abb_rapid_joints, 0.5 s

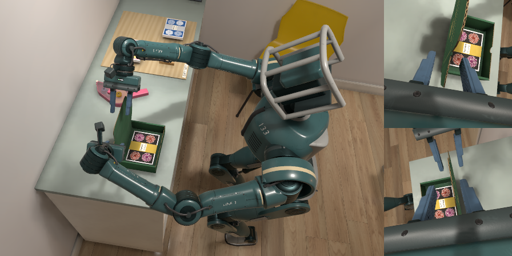R joints 96 6 -57 43 -81 90 -46, 600 26 262, 3 64 -77, 100 -5 -1, 40. L joints 80 19 -44 49 -87 98 -64, 612 112 170, -3 -67 -74, -100 5 -1, 42. Torso joints 278. Camera 382 624 1103, -3 -55 -83, -99 -8 9
T_ROB_R: MoveAbsJ [95.6,5.6,-56.9,42.9,-81.0,90.3,-45.6], vmax, fine, tool0;
T_ROB_R: g_MoveTo 40.3;
T_ROB_L: MoveAbsJ [80.1,19.4,-43.7,48.7,-87.3,98.0,-64.2], vmax, fine, tool0;
T_ROB_L: g_MoveTo 41.8;
Set_torso [278.3];

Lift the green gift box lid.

T_ROB_R: MoveAbsJ [92.6,7.1,-57.6,46.4,-81.6,88.1,-45.2], vmax, fine, tool0;
T_ROB_L: MoveAbsJ [77.9,17.6,-44.7,49.4,-88.0,95.2,-64.2], vmax, fine, tool0;
